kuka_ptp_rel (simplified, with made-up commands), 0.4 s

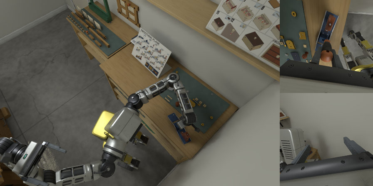R joints 58 145 47 70 -38 115 -158, -40 -273 683, 97 6 -24, 8 -99 7, 110. L joints 104 51 -96 109 -78 99 22, 397 226 185, -9 8 -99, -59 -81 -1, 31. Torso joints 435. Base. Camera 314 -164 1321, -23 41 -88, 93 37 -7

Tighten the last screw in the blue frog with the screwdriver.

L: PTP_REL {A1 -0.83, A2 -0.12, A3 1.24, A4 1.30, A5 -2.34, A6 0.71, A7 -17.95}
L: GRIP(0.4)
